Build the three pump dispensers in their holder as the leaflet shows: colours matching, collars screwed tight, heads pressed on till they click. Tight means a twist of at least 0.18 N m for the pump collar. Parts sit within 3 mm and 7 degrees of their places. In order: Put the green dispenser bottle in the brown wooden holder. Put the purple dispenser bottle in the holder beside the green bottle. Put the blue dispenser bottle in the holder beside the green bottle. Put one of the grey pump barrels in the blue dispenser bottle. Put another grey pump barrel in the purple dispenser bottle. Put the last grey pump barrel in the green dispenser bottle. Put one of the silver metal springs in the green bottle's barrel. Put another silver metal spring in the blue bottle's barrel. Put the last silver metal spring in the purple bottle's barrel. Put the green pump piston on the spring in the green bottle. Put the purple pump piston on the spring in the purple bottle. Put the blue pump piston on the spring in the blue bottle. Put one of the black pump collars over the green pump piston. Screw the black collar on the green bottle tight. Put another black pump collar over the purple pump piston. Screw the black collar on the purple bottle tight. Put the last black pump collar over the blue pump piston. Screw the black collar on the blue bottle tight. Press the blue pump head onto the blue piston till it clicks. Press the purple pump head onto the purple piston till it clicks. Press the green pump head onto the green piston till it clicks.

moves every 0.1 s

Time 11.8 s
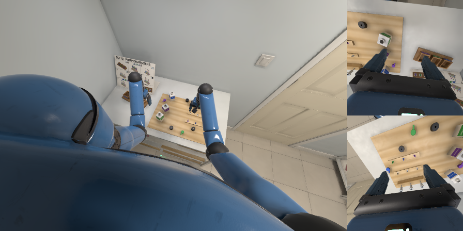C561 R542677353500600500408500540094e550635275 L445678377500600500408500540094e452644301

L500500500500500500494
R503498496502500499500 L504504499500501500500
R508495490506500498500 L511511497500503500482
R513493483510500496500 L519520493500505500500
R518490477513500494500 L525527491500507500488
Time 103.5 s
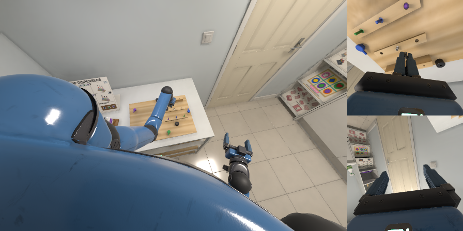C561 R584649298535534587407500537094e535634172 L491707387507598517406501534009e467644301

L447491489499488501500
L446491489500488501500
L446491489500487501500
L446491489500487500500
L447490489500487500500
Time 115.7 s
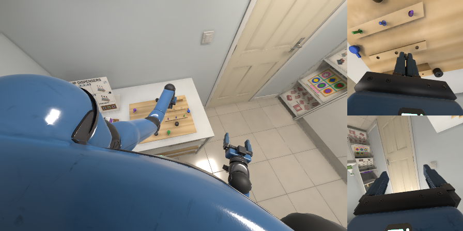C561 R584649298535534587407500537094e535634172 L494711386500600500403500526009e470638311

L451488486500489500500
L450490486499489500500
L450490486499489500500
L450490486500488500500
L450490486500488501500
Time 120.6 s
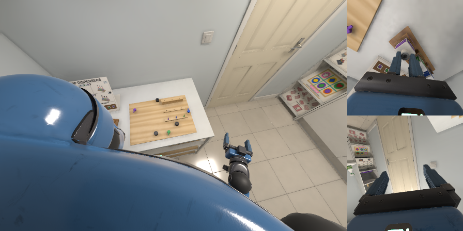C561 R584649298535534587407500537094e535634172 L369694351500600500426500433024e426641296

L500498500
L502488500
L507479501500501500500
L525486503500506500500
L543499505500511500500
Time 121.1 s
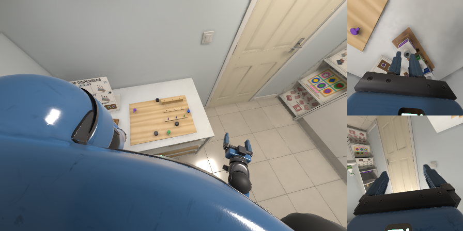C561 R584649298535534587407500537094e535634172 L374688352500600500423500436024e429642295

L551507506499513500500
L552508506499513500500
L552508506500513499500
L552509506500513499500
L552509506500512499500
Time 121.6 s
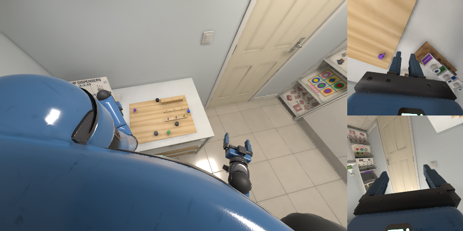C561 R584649298535534587407500537094e535634172 L402692355500600500410499457024e443648288

L552508506500512499500
L552508506500513500500
L552508506500513500500
L552508507501512499500
L551509507501512499500
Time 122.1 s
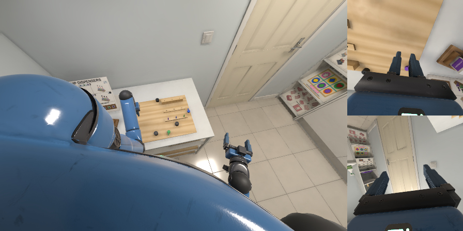C561 R584649298535534587407500537094e535634172 L431697359499600500402499480024e451650283

L551509506500513499500
L552508507500513499500
L552508507500512499500
L552508507500513499500
L552508507500513500500
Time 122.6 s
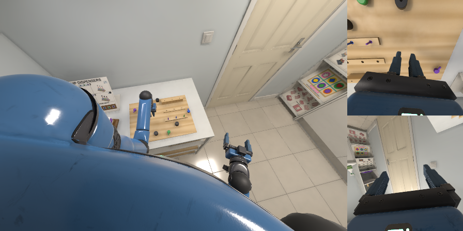C561 R584649298535534587407500537094e535634172 L460702362500600500400500504024e457650283

L552508507500512500500
L552508507500512499500
L552508507501513499500
L552508507501513499500
L552508507500512499500
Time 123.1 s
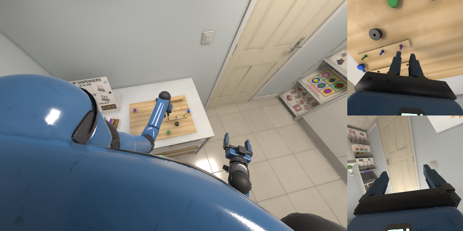C561 R584649298535534587407500537094e535634172 L488707366499600500404499528024e464648290

L552508508500512499500
L552507507500513499500
L550507507500512499500
L545507506500511499500
L533504504500508499500
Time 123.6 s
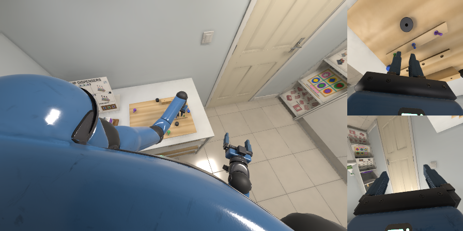C561 R584649298535534587407500537094e535634172 L514711369500600500412500547024e476642301

L521502503500505500500
L512501502500503500500
L507501501501502499500
L503500501
L501500500
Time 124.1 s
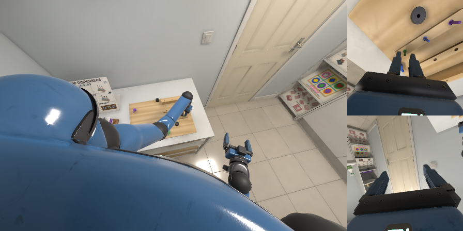C561 R584649298535534587407500537094e535634172 L523712370500600500416500554024e480640304

L501500500
hold
hold
hold
hold
L500507500
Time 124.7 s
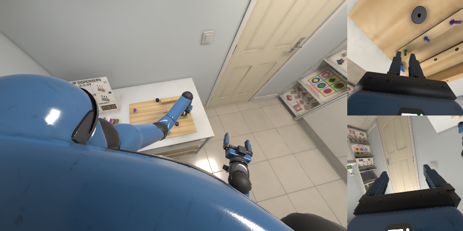C561 R584649298535534587407500537094e535634172 L523712370500600500416500554024e480640304

L500514500499501500500
L500515500
L500513500500500500500
L500509500
L500505500
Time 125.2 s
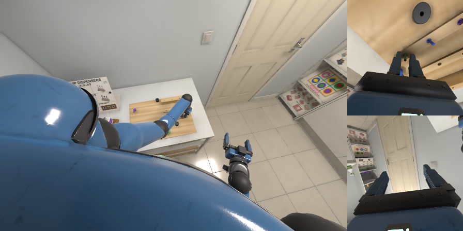C561 R584649298535534587407500537094e535634172 L523719370500600499416500555024e481639306

L500502500
hold
hold
L500500500500500500476
hold
hold
